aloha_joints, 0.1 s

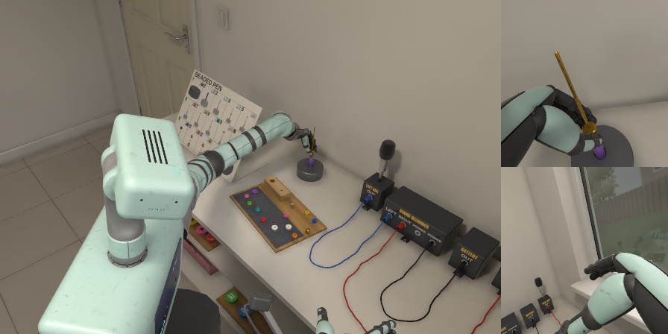R joints 0 130 36 137 -144 32 -29, 434 -111 438, 36 82 -44, 93 -30 21, 81, tips 13 -10 103, 18 89 104, 3 90 105. L joints 7 64 34 62 68 -67 61, 413 777 106, 45 -14 -88, -30 -95 0, 14, tips 14 -25 105, 20 -50 106, 6 -53 105. Torso joints 223. Base. Camera 318 -456 981, -8 78 -62, 99 10 0
[0.117, 1.111, 0.600, 1.087, 1.187, -1.167, 1.073, 0.17, 0.014, -0.025, 0.105, 0.020, -0.050, 0.106, 0.006, -0.053, 0.105, -0.005, 2.267, 0.629, 2.392, -2.506, 0.555, -0.506, 1.00, 0.013, -0.010, 0.103, 0.018, 0.089, 0.104, 0.003, 0.090, 0.105, 0.223, 0.000, 0.000, 0.000]

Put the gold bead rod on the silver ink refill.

[0.119, 1.112, 0.600, 1.084, 1.188, -1.168, 1.071, 0.23, 0.014, -0.023, 0.105, 0.020, -0.053, 0.106, 0.006, -0.056, 0.105, -0.007, 2.268, 0.630, 2.391, -2.508, 0.555, -0.504, 1.00, 0.013, -0.010, 0.103, 0.018, 0.089, 0.104, 0.003, 0.090, 0.105, 0.223, 0.000, 0.000, 0.000]
